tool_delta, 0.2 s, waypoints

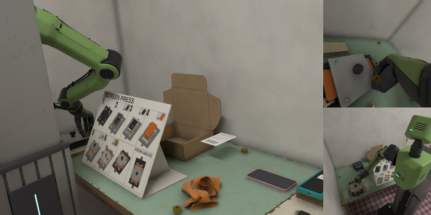R -402 477 1455, 0 100 -1, 33 1 94, 20, tips 16 29 124, 24 64 125, 6 65 125, -10 40 66. Base. Camera 528, -3 26 97, 99 10 0

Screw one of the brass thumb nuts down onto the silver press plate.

R500499500501500487482t502528490i498486496m500487495r500500497 B500500500
